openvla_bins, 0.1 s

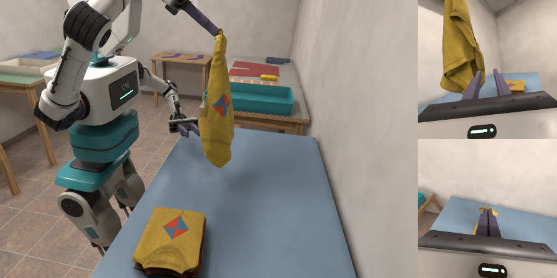R 18 -335 829, 77 60 22, -13 48 -87, 2. L -62 -22 1031, 33 27 -90, -94 13 -30, 36. Base. Camera 691, 3 -87 -49

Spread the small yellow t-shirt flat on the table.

128 128 128 128 128 128 4 132 129 123 127 127 125 59 128 128 128
